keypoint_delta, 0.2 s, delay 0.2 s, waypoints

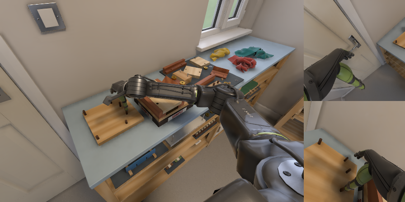R -153 445 483, -16 96 22, -59 -27 76, 96, tips 14 -12 123, 24 106 124, 7 106 125, -10 40 66, -21 39 59. L -499 195 180, 0 100 0, 45 0 -89, 96, tips 15 12 123, 21 -106 124, 4 -106 125, -13 -107 122, -28 -104 102. Base. Camera 513, 0 68 73, 100 0 0

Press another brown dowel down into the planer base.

R502514499497501503497497502t507502501m500500500r500500500l500500500 L500500501 B500500500
